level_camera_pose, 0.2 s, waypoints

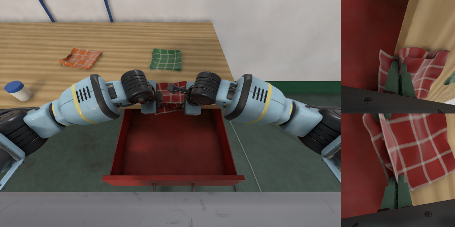R 59 461 366, -18 88 43, 4 -43 90, 3. L -57 460 372, 18 89 43, -4 -43 90, 3. Base. Head 0 55. Camera 1276, 0 82 57, 100 0 0
R515615342482588543504457590003 L486615343518589543496457590003 B500500500 E500500

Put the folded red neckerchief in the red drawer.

R515615340482583553505447585000 L486616341517584552495448585000
